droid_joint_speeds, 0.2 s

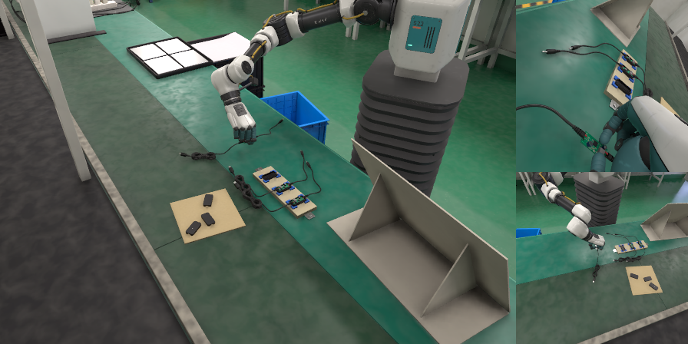R joints -2 70 95 102 -63 -65, 402 -452 34, 5 0 -100, 50 86 3, 6, tips 18 29 107, 18 56 109, 6 45 65, -10 41 58, -22 41 52. Torso joints 281. Base. Camera 1420 103 810, -71 -35 -61, -44 90 -1

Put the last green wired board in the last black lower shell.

[-0.15, -0.24, 0.81, -0.73, 0.30, 0.79, 1.00, 0.000, 0.000, 0.000, 0.000, 0.000, 0.000, 0.000, 0.000, 0.000, 0.000, 0.000, 0.000, 0.000, 0.000, 0.000, 0.000, 0.000, 0.000, 0.00]
